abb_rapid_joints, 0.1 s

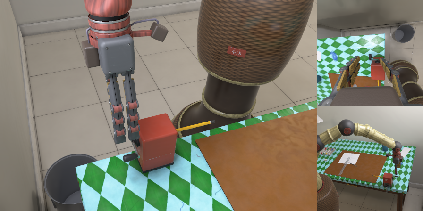R joints 13 35 26 68 12 47 25, 744 -128 190, 12 12 -98, -71 -69 -17, 70. Torso joints 249. Camera 1086 82 622, -66 -26 -70, -40 91 4
MoveAbsJ [13.5,34.6,25.5,67.9,11.8,46.9,24.6], vmax, fine, tool0;
g_MoveTo 69.6;
Set_torso [249.3];

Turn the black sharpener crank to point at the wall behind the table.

MoveAbsJ [13.5,34.6,25.4,67.8,11.6,47.4,24.8], vmax, fine, tool0;
